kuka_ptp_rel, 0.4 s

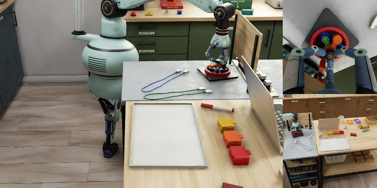R joints 105 62 48 9 73 -158, -196 -661 942, 1 0 -100, 64 77 1, 22, tips 0 -20 131, 15 11 132, -15 10 132. Torso joints 262. Base. Camera -1771 -955 1621, 80 36 -48, 41 -91 0

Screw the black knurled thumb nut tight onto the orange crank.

PTP_REL {A1 0.12, A2 -0.19, A3 0.46, A4 0.50, A5 -0.93, A6 41.33}
GRIP(7.0)
SET_thumb({thumb_x 0.0, thumb_y -1.0, thumb_z 0.3})
SET_index({index_x 0.0, index_y 0.9, index_z 0.4})
SET_middle({middle_x -1.4, middle_y -0.9, middle_z 1.1})
